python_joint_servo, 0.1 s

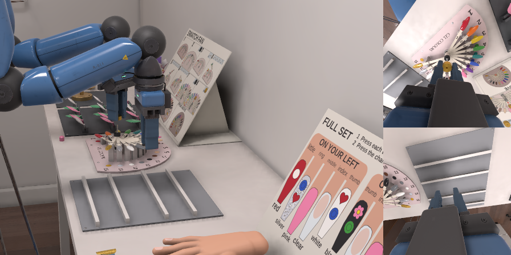R joints 3 1 111 0 -112 -3, 432 -235 123, 0 0 -100, 0 -100 0, 31. L joints -28 3 106 0 -110 158, 403 44 106, 0 0 -100, 76 65 0, 22. Torso joints 761. Base. Camera 148 -1572 594, 26 92 -31, 96 -27 1
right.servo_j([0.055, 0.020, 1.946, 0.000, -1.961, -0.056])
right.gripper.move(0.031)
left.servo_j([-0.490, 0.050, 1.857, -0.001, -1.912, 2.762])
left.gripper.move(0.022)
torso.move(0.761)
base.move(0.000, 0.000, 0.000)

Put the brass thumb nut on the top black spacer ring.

left.servo_j([-0.489, 0.041, 1.821, -0.001, -1.865, 2.762])
left.gripper.move(0.000)
